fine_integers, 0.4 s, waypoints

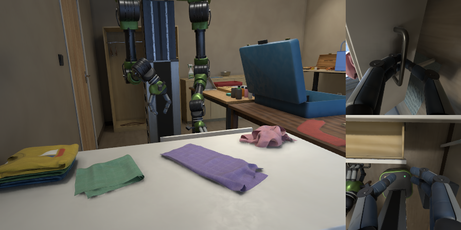R 395 -148 907, 17 0 -99, 0 -100 0, 30, tips 0 -24 145, 12 23 147, -12 23 147. L 403 99 699, 82 -7 -58, -57 4 -82, 0, tips 0 3 142, 12 -2 144, -12 -2 145. Base. Camera 1448 -411 1149, -93 29 -24, 31 95 -4
39476,-14778,90715,-31299,0,-2665,2975,0,-2411,14527,1152,2280,14687,-1151,2269,14664,40313,9913,69881,-15895,17208,-8965,0,0,349,14249,1152,-178,14444,-1151,-211,14462,0,0,0

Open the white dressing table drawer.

39450,-14792,90730,-31297,0,-2670,2952,0,-2418,14523,1151,2292,14681,-1152,2281,14658,39016,9926,70132,-15874,17199,-8997,0,0,-1344,13254,1152,1083,13669,-1152,1137,13760,21,6,1
